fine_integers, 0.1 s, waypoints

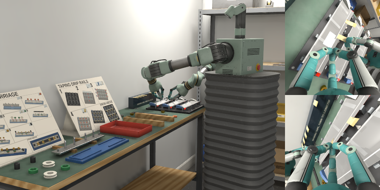R 570 -17 56, 78 21 -58, -56 -15 -81, 0, tips 0 -9 147, 7 4 146, -6 3 147. L 596 58 65, 2 -60 -80, -11 -80 59, 0, tips 0 8 146, 6 -4 147, -7 -5 146. Base. Camera -1116 2051 505, 68 -72 -16, -73 -69 0
57003,-1669,5557,-18157,13966,-7109,0,0,-924,14686,680,359,14634,-550,326,14674,59566,5833,6480,24951,-1346,720,0,0,788,14615,617,-357,14687,-682,-505,14635,0,0,0

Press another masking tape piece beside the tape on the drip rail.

57101,-1652,5657,-18157,13964,-7109,0,0,-244,14403,19,-23,14271,195,-149,14227,59564,5818,6472,24950,-1338,759,35,0,572,14510,208,-152,14477,-363,-309,14443,-18,34,5
